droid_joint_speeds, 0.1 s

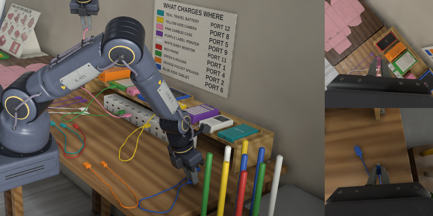R joints 54 39 22 104 -64 16 19, 462 -449 24, 38 -3 -93, -9 -100 0, 13. L joints -10 26 -16 70 -29 68 46, 580 350 342, 27 26 -93, 70 -71 0, 13. Torso joints 539. Base. Camera -403 -1260 696, 62 70 -35, 76 -65 5

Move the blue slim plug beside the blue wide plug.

[0.38, 0.13, 0.42, -0.07, 0.19, 0.17, -0.78, 1.00, 0.00, 0.00, 0.00, 0.00, 0.00, 0.00, 0.00, 1.00, 0.000, 0.000, 0.000, 0.00]
